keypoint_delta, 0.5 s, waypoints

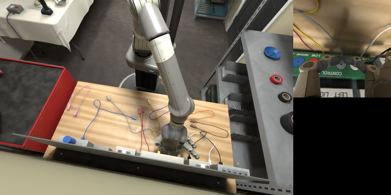R 138 757 98, -6 87 -48, 99 0 -11, 6, tips 0 -16 157, 30 126 155, 0 13 159, -30 128 154. Base. Camera 1666, 3 89 46, 100 -3 0

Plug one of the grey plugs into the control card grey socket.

R497499483507502501495502503t500521486i500500501m500468475r500500501 B500500500
